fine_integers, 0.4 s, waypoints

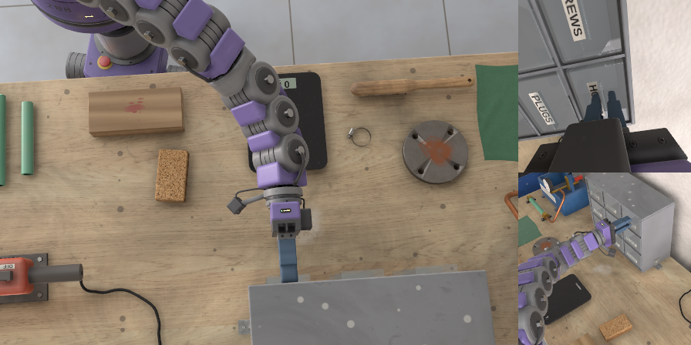R 687 548 1152, 98 20 0, 0 -1 100, 14. Camera 741 498 2342, -19 -2 -98, -13 99 0
68715,54825,115161,11115,13496,13592,1393

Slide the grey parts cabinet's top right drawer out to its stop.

68615,54821,115163,11114,13491,13612,0
